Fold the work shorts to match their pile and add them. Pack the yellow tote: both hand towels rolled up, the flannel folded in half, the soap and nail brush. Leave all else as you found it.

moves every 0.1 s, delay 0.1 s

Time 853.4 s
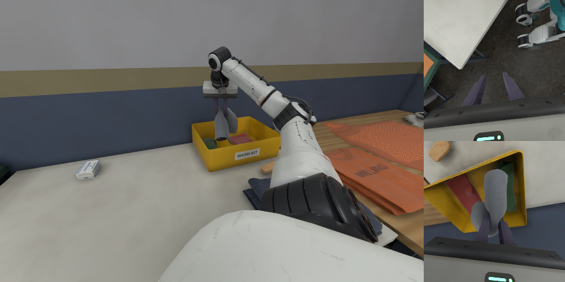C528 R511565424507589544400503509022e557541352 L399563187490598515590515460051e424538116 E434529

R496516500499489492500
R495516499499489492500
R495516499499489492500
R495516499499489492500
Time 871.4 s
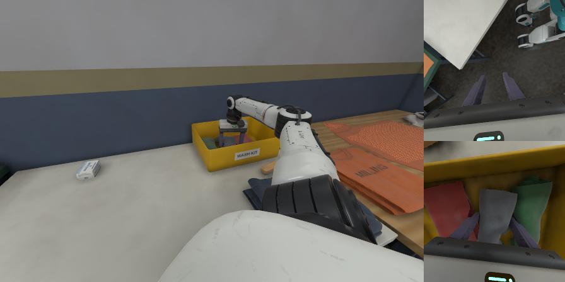C528 R525613427497600509400498492088e557544352 L399563187490598515590515460051e424538116 E434529

hold
hold
hold
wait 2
R500500500500500500493
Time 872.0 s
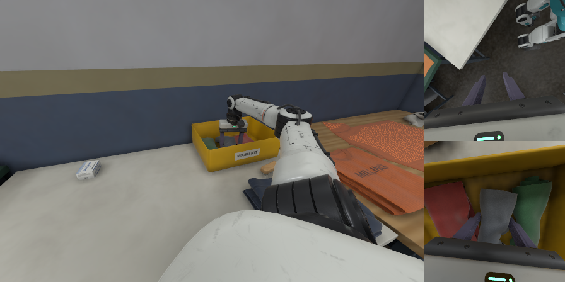C528 R525613427497600509400498492080e557544352 L399563186490598515590515460051e424538116 E434529

hold
hold
hold
R500500500500500500492
hold
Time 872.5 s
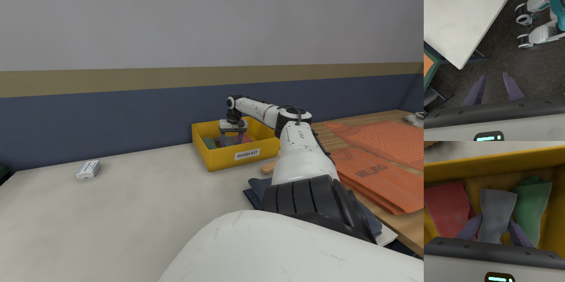C528 R525613427497600509400498492073e557544352 L399563186490598515590515460051e424538116 E434529

hold
hold
R500500500500500500492
hold
hold
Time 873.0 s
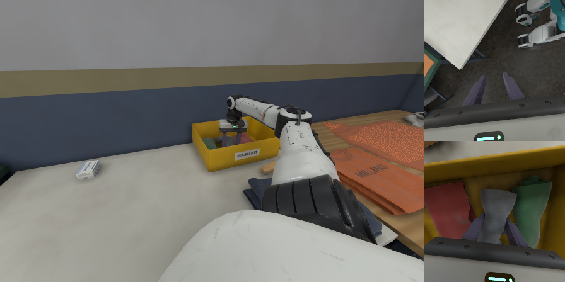C528 R525613427497600509400498492057e557544352 L399563186490598515590515460051e424538116 E434529

hold
R500501500500500500492
hold
hold
hold
